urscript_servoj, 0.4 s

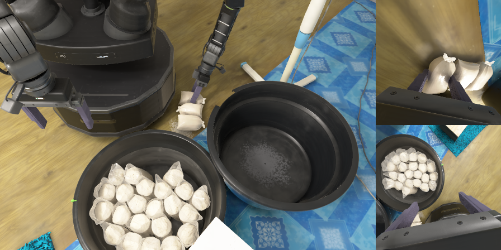R joints -34 41 -3 86 -16 65 40, 501 45 483, 0 0 -100, 0 -100 0, 110. L joints 103 66 -1 104 51 25 -69, 53 379 39, 33 -36 -87, 94 1 35, 56. Torso joints 66. Camera 881 358 1059, -55 0 -84, -1 100 0
servoj([-0.5948, 0.7088, -0.0564, 1.4977, -0.2875, 1.1405, 0.6956]) # right
rq_move(0) # right
servoj([1.7924, 1.1495, -0.0216, 1.8208, 0.8821, 0.4437, -1.2023]) # left
rq_move(126) # left
set_torso([0.066])

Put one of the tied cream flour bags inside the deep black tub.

servoj([-0.5946, 0.7076, -0.0562, 1.4979, -0.2873, 1.1411, 0.6951]) # right
servoj([1.7895, 1.1141, -0.0264, 1.8614, 0.8829, 0.4253, -1.2008]) # left
rq_move(145) # left
